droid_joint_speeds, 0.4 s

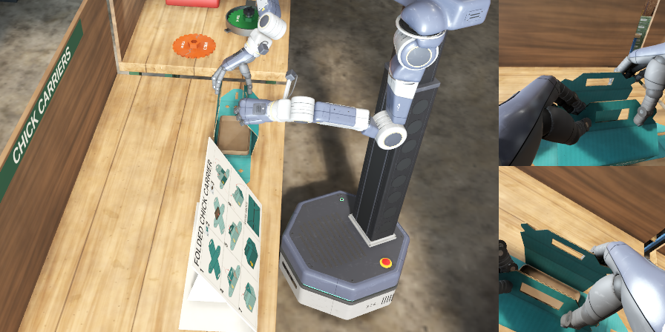R joints 48 83 -111 119 32 -72 114, 455 -140 1021, 9 22 -97, 92 -38 0, 88, tips 15 -4 124, 21 99 125, 4 98 125, -13 99 122, -28 98 106. L joints -24 7 13 103 43 -63 2, 456 -37 1022, -6 -70 -71, -94 27 -19, 0, tips 16 -41 123, 20 -53 125, 4 -52 125, -13 -48 121, -27 -50 109. Torso joints 698. Base. Camera 1032 1292 2199, -29 -65 -70, -92 38 3

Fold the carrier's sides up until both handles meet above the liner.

[0.00, 0.00, 0.00, 0.00, 0.00, 0.00, 0.00, 0.09, 0.000, 0.000, 0.000, 0.000, 0.000, 0.000, 0.000, 0.000, 0.000, 0.000, 0.000, 0.000, 0.000, 0.000, 0.000, 0.00, 0.00, 0.00, 0.00, 0.00, 0.00, 0.00, 0.97, 0.013, 0.049, 0.015, 0.003, -0.050, 0.019, 0.000, -0.013, 0.001, -0.003, -0.021, 0.005, 0.000, -0.011, 0.002, 0.000, 0.000, 0.000, 0.000]
